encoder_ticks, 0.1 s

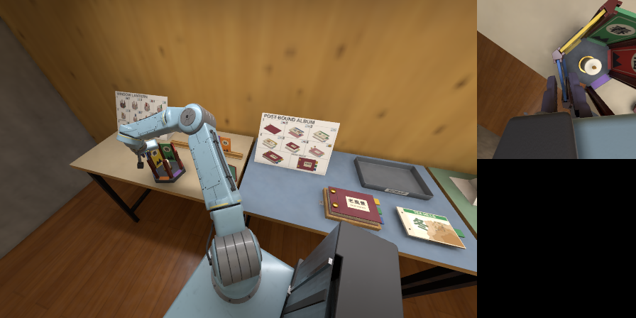R joints -137 -59 -121 83 -95 62 47, 713 -168 170, 38 -20 -90, -47 -88 0, 18. Torso joints 587. Camera -17 114 738, 37 -62 -69, -86 -52 0
493,1371,667,2994,973,2759,2585,18,587

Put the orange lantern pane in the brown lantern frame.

514,1394,684,2995,996,2772,2546,24,587
